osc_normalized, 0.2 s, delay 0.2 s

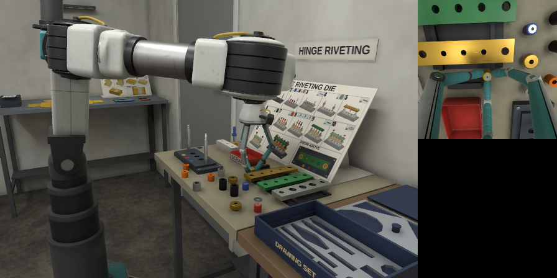R 509 -195 20, 0 0 -100, -87 50 0, 13, tips 0 -14 198, 12 8 199, -9 6 199. Base. Camera 28 -931 356, 40 88 -27, 91 -42 0

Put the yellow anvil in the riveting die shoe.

[-0.100, 0.190, 0.183, 0.008, 0.008, 0.162, 1.00, 0.000, 0.000, 0.000, 0.000, 0.000, 0.000, 0.000, 0.000, 0.000, 0.000, 0.000, 0.000]
